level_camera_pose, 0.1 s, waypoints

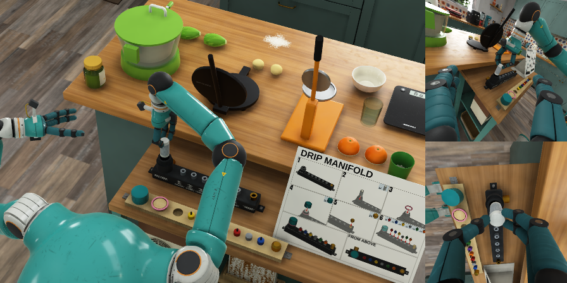R -104 1397 1388, 2 100 4, 40 -5 92, 19, tips 0 -18 145, 12 17 146, -12 19 147. L -364 1311 1362, 95 14 29, 33 -33 -89, 126, tips 0 75 145, 12 -74 147, -12 -74 147. Base. Camera 2365, 2 71 70, 100 -3 0
R474849597502600504540495592019t500500500i500500500m500500500 L409828590595514529533467411126t500500500i500500500m500500500 B500500500

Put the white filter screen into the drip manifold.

R474858597501600504540496592005t500516494i500488496m500488497
